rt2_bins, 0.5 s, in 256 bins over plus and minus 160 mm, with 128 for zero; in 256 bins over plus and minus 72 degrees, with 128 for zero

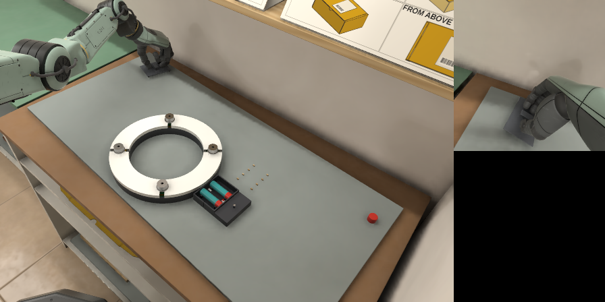R 824 365 800, 3 8 -100, 96 -26 0, 25, tips 20 34 148, 30 78 150, 8 78 149, -14 48 80. Base. Camera 168 -549 1510, 53 45 -72, 68 -73 5

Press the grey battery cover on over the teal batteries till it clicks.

0 128 128 128 128 128 128 226 128 133 128 128 123 128 128 122 128 128 128 128 128 128 128
